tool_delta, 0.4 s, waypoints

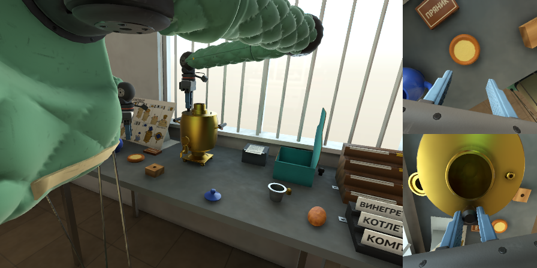R -60 152 1013, 0 100 0, -21 0 -98, 25. L -344 296 941, 1 100 -1, 24 -1 -97, 59. Base. Camera 437, 1 28 96, 100 -3 0

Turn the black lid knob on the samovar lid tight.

R500501500500500529493 L500500499500500500500 B500500500
